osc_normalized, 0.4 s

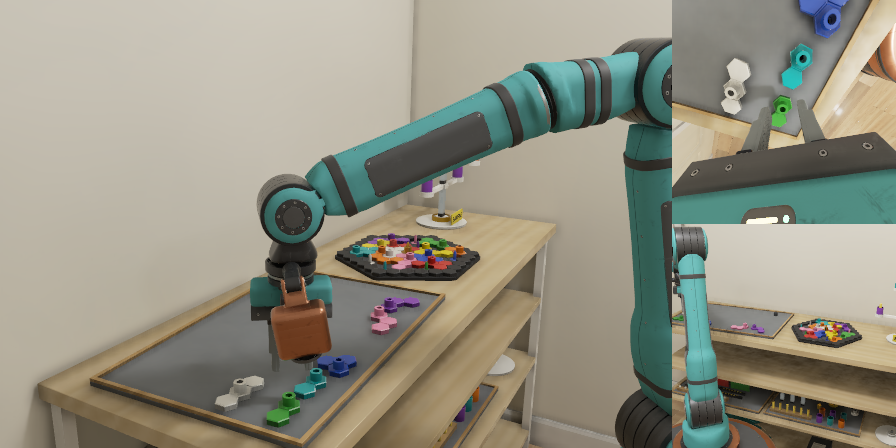R 656 232 77, 0 0 -100, -96 -29 0, 35. Camera 433 1058 511, 18 -95 -26, -98 -19 0

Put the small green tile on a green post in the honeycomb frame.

[0.007, 0.085, -0.035, 0.000, 0.000, 0.000, 0.36]
